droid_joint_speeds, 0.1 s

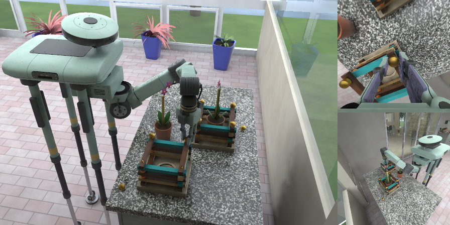R joints -17 121 71 89 58 107 -143, 602 -278 165, 1 0 -100, 87 -49 1, 23. Torso joints 610. Base. Camera 677 -1199 967, -13 80 -59, 99 16 0

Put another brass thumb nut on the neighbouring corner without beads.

[0.13, -0.30, -0.26, -0.01, 0.25, 0.27, 1.84, 0.99, 0.001, 0.000, 0.000, 0.00]
